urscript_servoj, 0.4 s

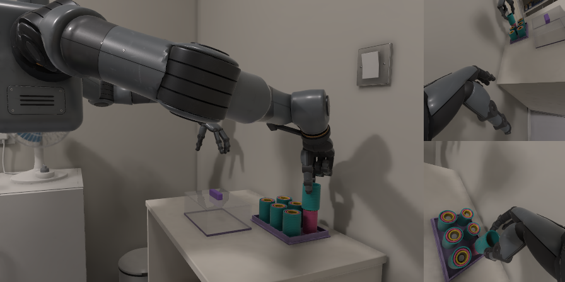R joints 37 65 -44 98 67 -49 9, 638 -274 127, 0 1 -100, 88 47 0, 25, tips 17 16 123, 25 69 125, 6 45 64, -14 42 57. L joints 50 59 -43 77 98 -64 -43, 659 283 151, 0 1 -100, -50 87 1, 96, tips 17 13 122, 29 -106 123, 6 -107 125, -18 -107 121. Torso joints 671. Camera 26 -845 319, 49 87 -10, 87 -49 1
servoj([0.6402, 1.1390, -0.7625, 1.7174, 1.1720, -0.8540, 0.1554]) # right
rq_move(190) # right
set_thumb([0.017, 0.016, 0.123]) # right
set_index([0.025, 0.069, 0.125]) # right
set_middle([0.006, 0.045, 0.064]) # right
set_ring([-0.014, 0.042, 0.057]) # right
servoj([0.8662, 1.0352, -0.7583, 1.3488, 1.7145, -1.1120, -0.7558]) # left
rq_move(0) # left
set_thumb([0.017, 0.013, 0.122]) # left
set_index([0.029, -0.106, 0.123]) # left
set_middle([0.006, -0.107, 0.125]) # left
set_ring([-0.018, -0.107, 0.121]) # left
set_torso([0.671])

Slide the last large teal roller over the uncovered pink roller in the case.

servoj([0.6137, 1.1017, -0.7856, 1.6770, 1.1360, -0.8076, 0.1426]) # right
rq_move(229) # right
set_thumb([0.019, 0.028, 0.122]) # right
set_index([0.024, 0.057, 0.122]) # right
set_ring([-0.013, 0.042, 0.057]) # right
